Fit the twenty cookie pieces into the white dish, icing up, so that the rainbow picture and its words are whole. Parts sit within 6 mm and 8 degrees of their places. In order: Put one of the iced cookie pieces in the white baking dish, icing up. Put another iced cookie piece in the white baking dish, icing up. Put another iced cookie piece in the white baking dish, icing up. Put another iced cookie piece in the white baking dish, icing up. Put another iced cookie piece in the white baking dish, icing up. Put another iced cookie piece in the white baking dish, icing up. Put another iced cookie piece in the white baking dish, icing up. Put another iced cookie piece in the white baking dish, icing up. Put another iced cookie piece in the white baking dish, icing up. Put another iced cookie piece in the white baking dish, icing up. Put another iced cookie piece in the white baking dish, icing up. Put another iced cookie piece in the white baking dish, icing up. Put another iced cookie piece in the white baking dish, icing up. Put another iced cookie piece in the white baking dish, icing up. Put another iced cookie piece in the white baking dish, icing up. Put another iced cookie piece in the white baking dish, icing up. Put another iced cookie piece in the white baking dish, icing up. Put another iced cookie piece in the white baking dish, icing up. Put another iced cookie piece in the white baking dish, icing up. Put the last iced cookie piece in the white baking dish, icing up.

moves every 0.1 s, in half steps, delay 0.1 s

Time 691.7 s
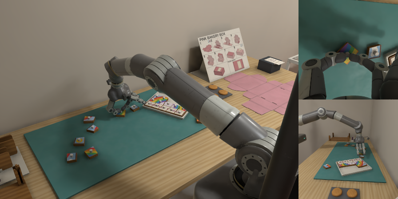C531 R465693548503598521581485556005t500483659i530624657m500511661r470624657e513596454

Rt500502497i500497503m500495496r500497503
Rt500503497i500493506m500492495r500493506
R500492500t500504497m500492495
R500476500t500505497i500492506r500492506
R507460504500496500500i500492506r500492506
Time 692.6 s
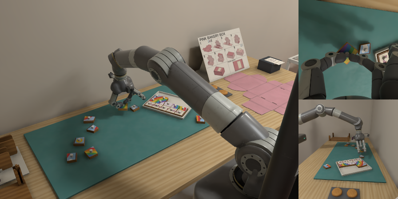C531 R472682551500598521574486566005t500483658i530608670m500511660r470608669e521584455

R614490546497448503500i500492504r500492505
R621498546496444502500
R623500548496444502500
R621500549496444502500i500495502r500499500
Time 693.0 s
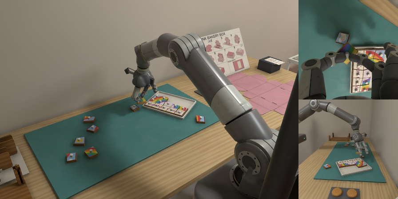C531 R497680561490598517541489590005t500483658i530599674m500511660r470600675e540578465

R620500548496444502500
R615502547497446500500
R608504543497448500500r500497501
R585512534497460500500
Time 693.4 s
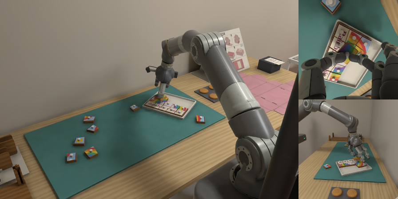C531 R523680572484598509501491600005t500483658i530595676m500511660r470599674e558583476

R556524524497474500500
R528524511500486500500r500497501
R510512504
hold
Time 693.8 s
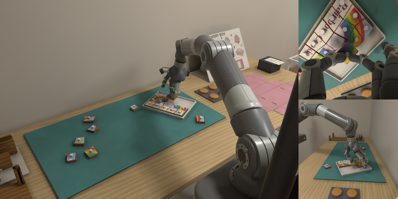C531 R534684577483598504483493598005t500483658i530595676m500511660r470595676e563589480

hold
hold
R500510500506498500500
R500518497513496500500
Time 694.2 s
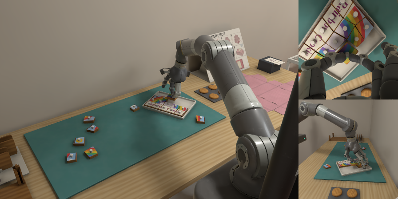C531 R534685577483598505483492598005t500483658i530595676m500511660r470594676e563588480

R500520497
R500516500
R497518500
R496518499
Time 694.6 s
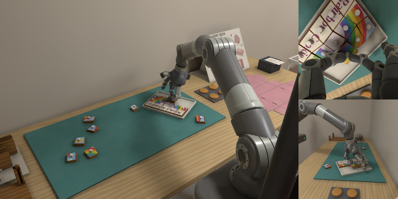C531 R534689577482598510481487597005t500483658i530595676m500511660r470594676e563587479

R496514499502500501500
R497510500
hold
hold
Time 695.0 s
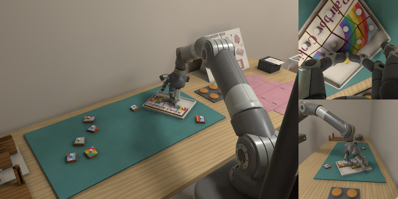C531 R533692577482598510481486597005t500483658i530595676m500511660r470594676e563588479

hold
Rt500503499m500496498
R501500498503500500500t500501500m500499500
Rt500498500m500502500
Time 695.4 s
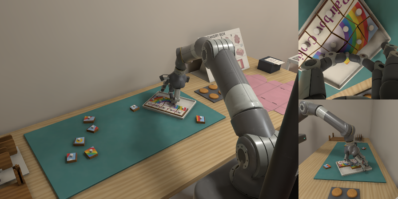C531 R533692577482598511481486597005t500483658i530595676m500511660r470594676e563587479

R500498500503500500500t500497500m500503500
R500488500500500500500t500495500m500505500
R498474499496500499500t500494500i500513493m500509500r500514493
R491460489t500496500i500517491r500520489
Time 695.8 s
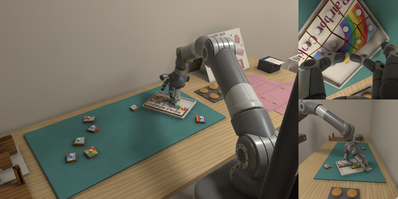C531 R533689576482598511481486597014t500479658i530597675m500516660r470597675e563586478

R477454475i500517490r500520488
R455460451500504497500i500516489r500516489
R435472431500506497500i500513490r500512491
R423486418498506496500i500510492
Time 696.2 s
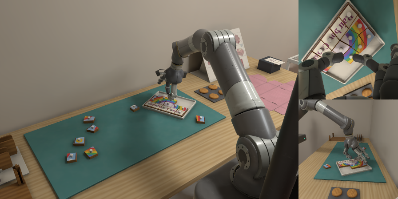C531 R524681566483598511484486598021t500476658i530619662m500521660r470620661e559574471

R418496411498506496500r500504496
R415500408498506496500i500503498
R415500408500506494500r500501498
R418500408500508494500r500505496
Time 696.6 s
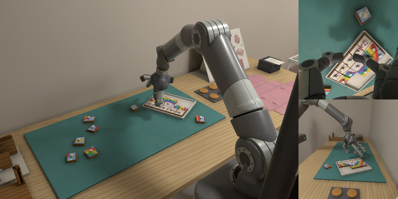C531 R506680546487598512488487598022t500476658i530625657m500521660r470620661e548564458

R418500408498508496500r500505496
R415500408498506496500
R415500408498506496500
R415500408498506496500
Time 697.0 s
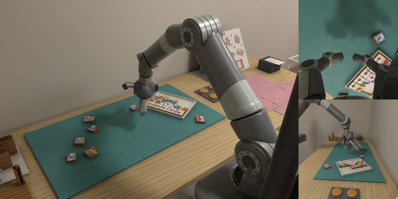C531 R488680525491599512494487599022t500476658i530625657m500521660r470624657e538559446

R417498410498506496500e460492455
R417500410498506496500e460496455
R415500408498506496500e457500452
R415500408500506494500e457504452
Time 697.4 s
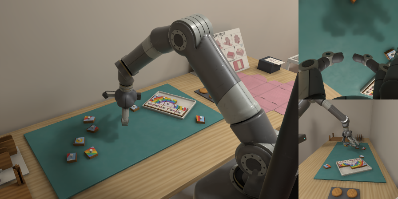C531 R469680504494599512499488599022t500476658i530625657m500521660r470625657e529558435

R415500408500508494500
R417500410498508496500
R418502411498506496500
R423508415500504497500
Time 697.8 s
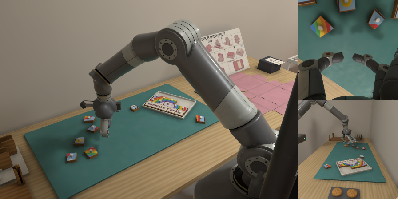C531 R451680484499599512504489599022t500476658i530625657m500521660r470625657e519560424

R431518424498504499500
R451538447498504499500
R471552470498502499500
R488536487
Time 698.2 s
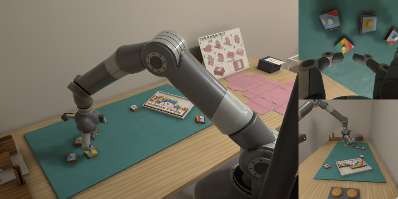C531 R440688471501599511506489599022t500476658i530625657m500521660r470625657e511567420

hold
hold
hold
R500502500
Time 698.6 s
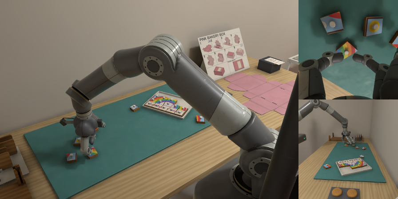C531 R440689471501599511506489599022t500476658i530625657m500521660r470625657e510567420

hold
R501506498t500505500m500495500
R500516500
R498520499t500505500m500495500
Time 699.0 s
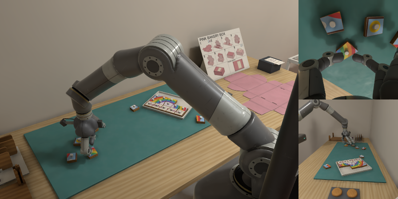C531 R440691470501599511506489599016t500479658i530625657m500518660r470625657e510568420

R500516500t500504500m500495500
R500508500t500503500m500495500
Rt500503500m500495500
Rt500504500m500494500
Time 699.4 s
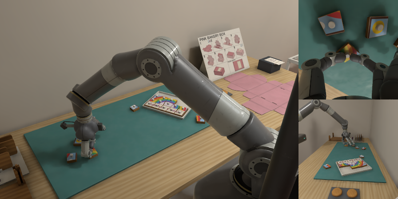C531 R439693470501599511506489599007t500483658i530625657m500513661r470625657e509569420

Rt500500499m500499499
Rt500501498m500497497r500499501
Rt500502497i500496503m500495496r500496504
R500492500i500494505r500494505
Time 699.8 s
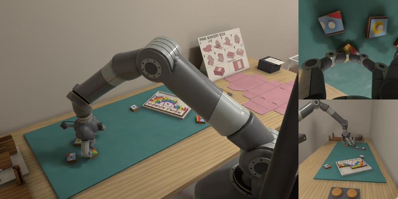C531 R439693470501599511506489599005t500483658i530623658m500512660r470624658e509569420

R500474500t500504498i500493506m500494497r500492506
R506456505500502500500i500492506r500492506
R518442516500506500500i500492506m500493497r500492506
R538444536500512500500t500505498i500492506r500492505
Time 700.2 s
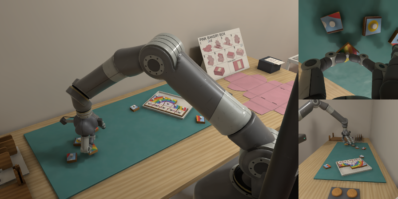C531 R441685472501599511508489599005t500483658i530614666m500511660r470614665e512565419

R559456557500520500500i500492505r500492505
R578476572498526499500i500492505m500492496r500492505
R588492581498530499500i500493504r500492505
R591498587500530500500i500493504r500492505
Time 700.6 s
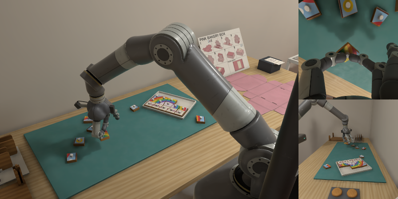C531 R457678487503599510527490596005t500483658i530605671m500511660r470604672e519560424

R594500587500530500500i500494503r500492504
R594498587498530499500
R594500587498530499500i500496502
R593500588500530500500i500496502r500497501
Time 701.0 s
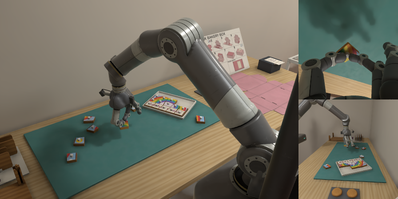C531 R478678507505600508548490587005t500483658i530599674m500511660r470597675e525560433

R593500585500530500500
R594500587500532500500
R591500587500530500500
R593500585502530501500
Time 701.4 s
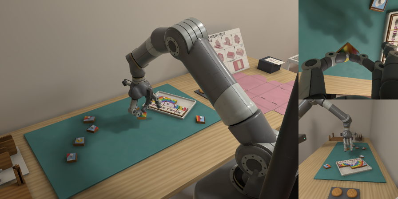C531 R498678526507600506568491573005t500483658i530596676m500511660r470595676e530563443

R594500587502530501500
R594498587500530500500
R591500587500530500500
R594500587502530501500
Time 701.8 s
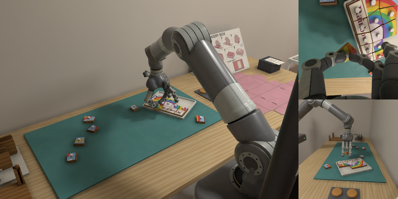C531 R519678546507600504583491555005t500483658i530596676m500511660r470595676e535569455

R594500587502530501500
R590502583502530501500
R582508576502528501500
R565518562500522500500
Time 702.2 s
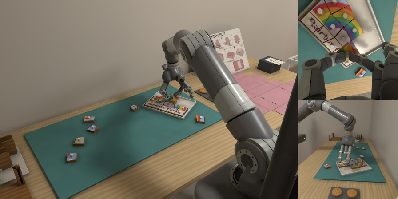C531 R538679565507600503593492535005t500483658i530596676m500511660r470595676e544581469

R544530541500514500500
R524530521
R508514507503502500500
hold
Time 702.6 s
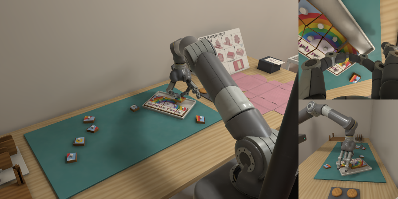C531 R545685571507600502596492528005t500483658i530596676m500511660r470595676e547588475

hold
R500500500
R500504500
R501512498500498500500
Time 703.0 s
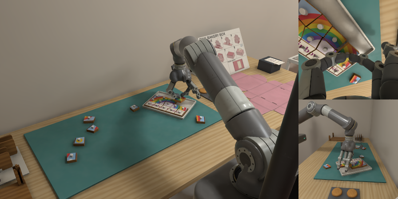C531 R544685571508600503596492528005t500483658i530596676m500511660r470595676e547588474

R500520497
R500520497
R498518499
R496516499500502500500
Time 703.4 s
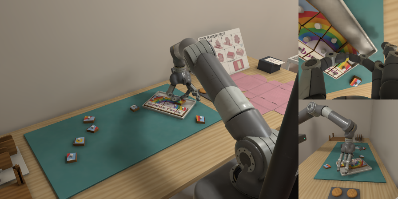C531 R544689570507600502595492529005t500483658i530596676m500511660r470595676e546589475

R494514500
R497512500
R500508500
hold
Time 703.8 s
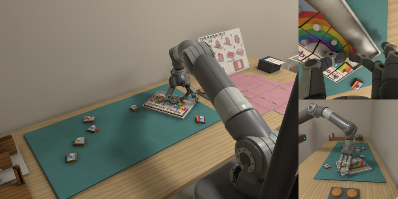C531 R544692570508600502596492528005t500483658i530596676m500511660r470595676e546591475

hold
R500500500500500497500t500504498i500499500m500494497
Rt500501499m500498499
R498500499501500498500t500499500i500501500m500501500
R501498498501500498500t500497500i500501500m500502500
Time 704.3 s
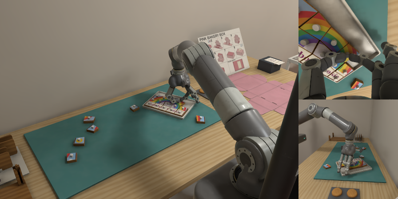C531 R544692570509600502596491528005t500483658i530595676m500511660r470595676e545591475

R500486500500500500500t500496500m500504500
R497472500500500503500t500493500i500509495m500509500r500510495
R487460497500498503500t500495500i500516491r500519489
R469452489502496501500t500497500i500517490r500520488
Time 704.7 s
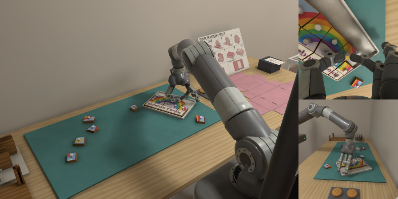C531 R543688570508600503596492528015t500478658i530600674m500517660r470599674e545588474

R439458482504494501500i500516489r500519487
R413472472507492501500i500512491r500513491
R396488468508488499500i500510492r500508494
R385496464510488501500r500504497
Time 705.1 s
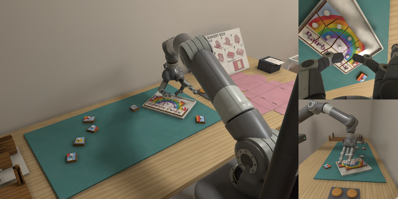C531 R528680565507599508594491533021t500476658i530620661m500521660r470622659e538581466

R384500463509488502500i500503497
R387498463509488502500r500502498
R385500464509486502500i500502498
R385502464510486504500i500504496
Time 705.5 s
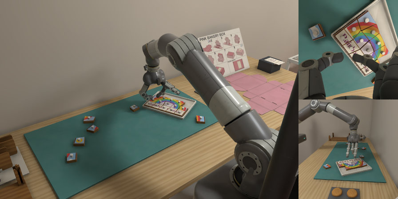C531 R503680557504599515590490542021t500476658i530621660m500521660r470623658e527579457

R385502464510488504500r500502498
R385500464510488504500r500503497
R384500463510488504500
R384500463510486504500
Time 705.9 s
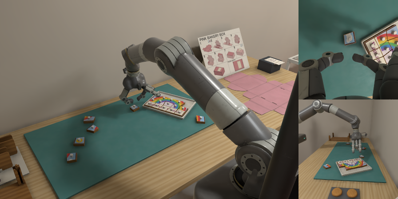C531 R477680549500597523586488549021t500476658i530622659m500521660r470622659e518581449

R385500464509486505500
R385500464509488505500
R387500466509488505500
R387500466509486505500
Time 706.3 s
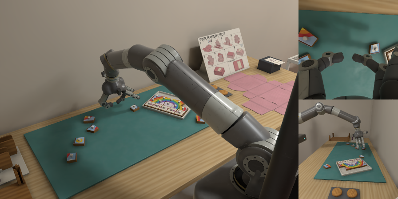C531 R451680540495596529581487557021t500476658i530622659m500521660r470622659e509587443

R394508467509486505500
R407520470509488505500
R433540479
R459554489503496503500
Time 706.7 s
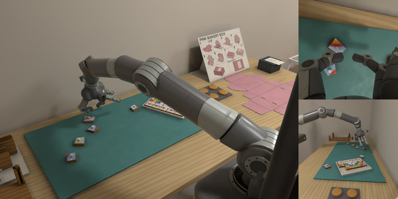C531 R429683533490593534576485563021t500476658i530622659m500521660r470622659e502597440

R481540497
hold
hold
hold
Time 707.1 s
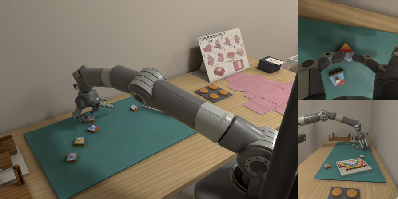C531 R425689532489593535575485564021t500476658i530622659m500521660r470622659e501601441

hold
hold
R502500501
R502500501
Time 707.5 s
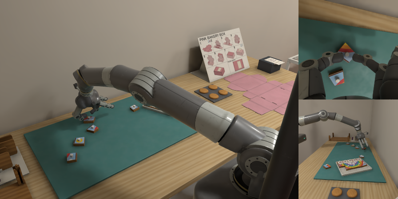C531 R425689532488593535576486564021t500476658i530622659m500521660r470622659e501601441

hold
hold
R502510501t500505500i500503498m500495500r500502498
R502520501
R500520500t500505500m500495500
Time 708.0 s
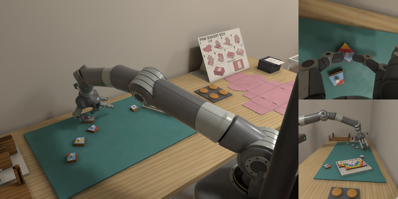C531 R426691533488593535575485564017t500478658i530623658m500519660r470622660e501602441

R501514498t500504500m500495500r500503497
Rt500503500m500495500
R500502500t500504500m500495500
Rt500504500m500495500
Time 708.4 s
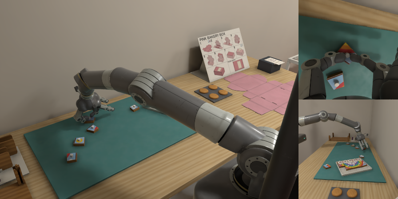C531 R426693532488593535575486564007t500482658i530624657m500513660r470621660e501603441

Rt500500499m500499499
Rt500501498i500498502m500496497r500503498
R502498501t500502497i500493506m500495496r500499500
R500484500t500503498m500495497r500497502
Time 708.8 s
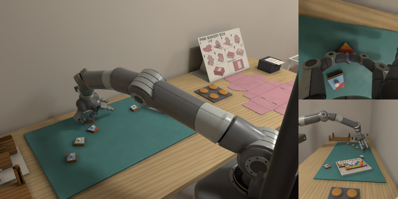C531 R426693533488593535575485564005t500483658i530623659m500511660r470621660e501603441

R503464500t500504498i500492506m500495498r500493505
R516448503500496500500i500492506m500494497r500492506
R535442509500492500500t500505498i500492506m500493497r500492506
R567450518499486502500i500492505m500492496r500492505
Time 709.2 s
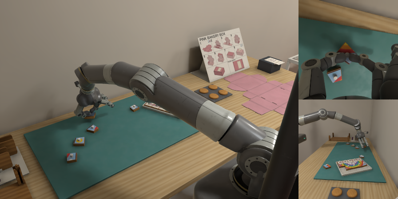C531 R429683534487593535574485566005t500483658i530613666m500511660r470613666e504594440

R594464523499480502500t500505497i500492505r500492505
R614482527499476502500i500492505r500492505
R624494528497474500500i500492505r500492505
R627500530497474500500i500492504r500492505
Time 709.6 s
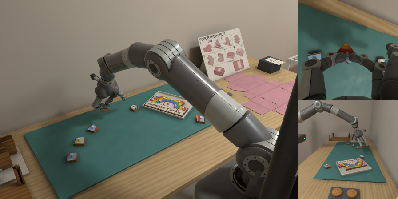C531 R453679539480593531561487578005t500483658i530603672m500511660r470604672e519574444

R627500530497474500500r500493504
R625500529496472502500i500496502
R624498531496472502500i500496502
R627498530497474500500
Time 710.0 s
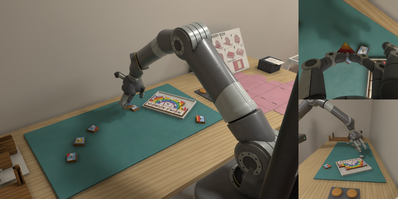C531 R480679546474593525543488590005t500483658i530597676m500511660r470597676e539565454

R627500530497474500500
R626500532497474500500
R626500532497472500500
R625500529497472500500
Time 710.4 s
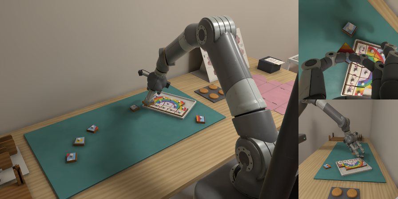C531 R508679554469593518523490597005t500483658i530595677m500511660r470597676e559563462

R627500530497474500500
R626500532497474500500
R624502531497472500500
R616506528497474500500e572534530
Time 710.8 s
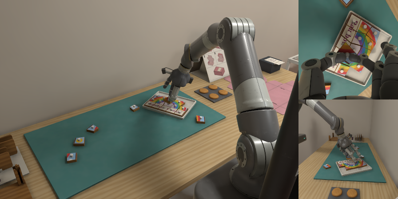C531 R536679561466594509503491600005t500483658i530595677m500511660r470597676e576567469

R603510525497478500500
R574522519498484499500
R543532511500490500500
R516524503
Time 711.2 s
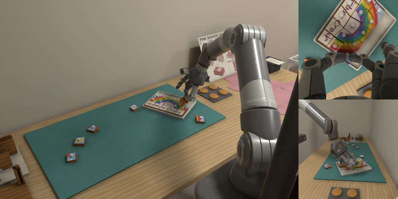C531 R553683565465594503489493599005t500483658i530595677m500511660r470597676e586575474

hold
R500500500
hold
hold
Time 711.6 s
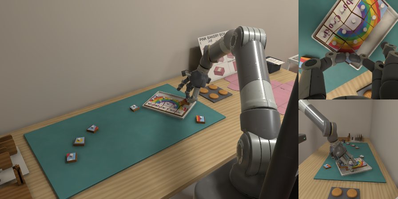C531 R554684565465594503489492599005t500483658i530595677m500511660r470597676e586576475

R500508500508500499500
R501516498516500500500
R500518497511500499500
R500518500
